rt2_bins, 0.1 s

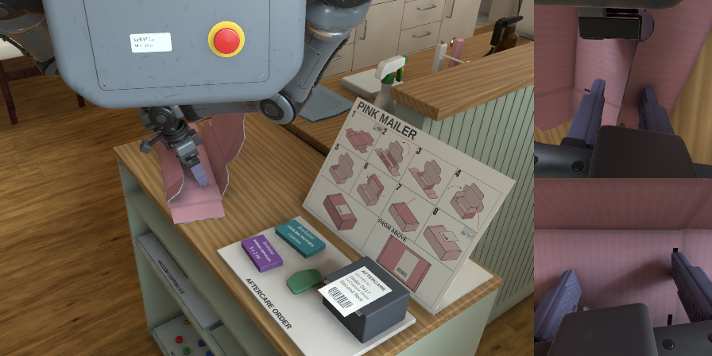R 450 -2 18, 9 -30 -95, -96 -29 0, 94. L 565 50 49, 4 -36 -93, -12 92 -36, 37. Base. Camera -750 -5 801, 82 -13 -56, -15 -99 1

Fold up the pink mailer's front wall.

0 128 128 128 128 128 128 0 128 128 128 128 128 128 157 128 128 128
